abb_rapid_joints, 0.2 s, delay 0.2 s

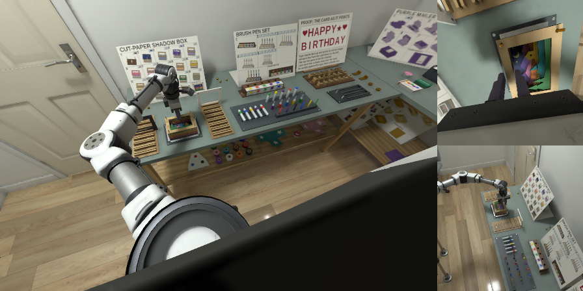R joints -35 81 86 75 -80 -91 52, 854 -27 63, 1 -2 -100, -100 2 -1, 22. Torso joints 664. Base. Camera 238 -24 638, 54 -19 -82, -33 -94 0
MoveAbsJ [-35.3,80.6,85.6,75.0,-80.1,-90.6,52.2], vmax, fine, tool0;
g_MoveTo 21.9;
Set_torso [663.9];
Set_base [0.0,0.0,0.0];

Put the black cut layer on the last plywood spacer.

MoveAbsJ [-37.9,82.1,84.3,79.7,-79.1,-91.1,49.6], vmax, fine, tool0;
